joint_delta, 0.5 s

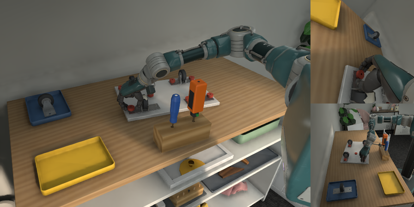R joints 88 60 -100 100 57 -50 31, 605 -257 38, 6 -20 -98, 94 33 -1, 29, tips 17 25 123, 24 69 124, 6 69 124, -10 40 63, -21 39 56. Torso joints 615. Base. Camera 232 443 557, 30 -79 -54, -93 -37 3

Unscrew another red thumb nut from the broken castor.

R481384528464398183949503t499498501i500501501m501501501r500500502l500500503 B500500500
